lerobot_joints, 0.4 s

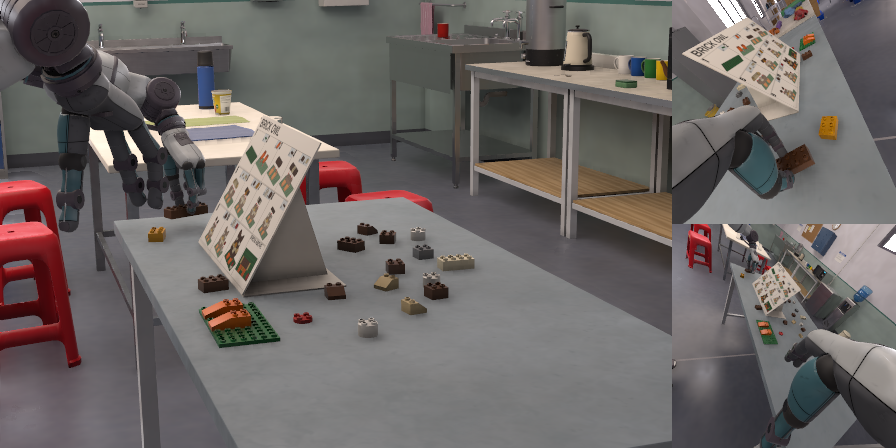R joints -16 58 61 123 -78 90 142, 386 -539 294, 1 0 -100, 66 75 0, 119, tips 21 -14 152, 30 130 154, 6 130 155. L joints 75 76 -72 76 124 -60 -80, 633 594 55, 0 1 -100, -44 90 1, 11, tips 21 -36 152, 24 -81 154, 9 -54 84. Torso joints 493. Base. Camera 296 -1836 554, 26 94 -22, 96 -28 -2
{"right_j1.pos": -16.2, "right_j2.pos": 58.1, "right_j3.pos": 61.5, "right_j4.pos": 122.6, "right_j5.pos": -77.9, "right_j6.pos": 90.0, "right_j7.pos": 142.3, "right_grip.pos": 100, "right_thumb_x.pos": 21.3, "right_thumb_y.pos": -13.6, "right_thumb_z.pos": 151.9, "right_index_x.pos": 29.9, "right_index_y.pos": 129.6, "right_index_z.pos": 153.6, "right_middle_x.pos": 5.8, "right_middle_y.pos": 130.3, "right_middle_z.pos": 154.5, "left_j1.pos": 75.0, "left_j2.pos": 75.7, "left_j3.pos": -71.6, "left_j4.pos": 76.1, "left_j5.pos": 123.7, "left_j6.pos": -59.7, "left_j7.pos": -80.3, "left_grip.pos": 9, "left_thumb_x.pos": 21.0, "left_thumb_y.pos": -36.2, "left_thumb_z.pos": 152.4, "left_index_x.pos": 23.9, "left_index_y.pos": -81.4, "left_index_z.pos": 154.0, "left_middle_x.pos": 9.0, "left_middle_y.pos": -54.4, "left_middle_z.pos": 83.8, "t1.pos": 493.3, "forward.pos": 0.0, "left.pos": 0.0, "turn_left.pos": 0.0}

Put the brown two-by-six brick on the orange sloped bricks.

{"right_j1.pos": -16.3, "right_j2.pos": 58.0, "right_j3.pos": 61.2, "right_j4.pos": 122.6, "right_j5.pos": -78.1, "right_j6.pos": 89.9, "right_j7.pos": 142.2, "right_grip.pos": 100, "right_thumb_x.pos": 21.2, "right_thumb_y.pos": -13.5, "right_thumb_z.pos": 151.9, "right_index_x.pos": 30.0, "right_index_y.pos": 129.5, "right_index_z.pos": 153.6, "right_middle_x.pos": 5.7, "right_middle_y.pos": 130.2, "right_middle_z.pos": 154.5, "left_j1.pos": 76.8, "left_j2.pos": 77.4, "left_j3.pos": -73.1, "left_j4.pos": 91.3, "left_j5.pos": 119.2, "left_j6.pos": -59.4, "left_j7.pos": -75.6, "left_grip.pos": 0, "left_thumb_x.pos": 24.2, "left_thumb_y.pos": -61.1, "left_thumb_z.pos": 144.5, "left_index_x.pos": 27.0, "left_index_y.pos": -57.5, "left_index_z.pos": 146.2, "left_middle_x.pos": 8.9, "left_middle_y.pos": -55.4, "left_middle_z.pos": 79.4, "t1.pos": 494.9, "forward.pos": 0.1, "left.pos": -0.1, "turn_left.pos": 0.0}
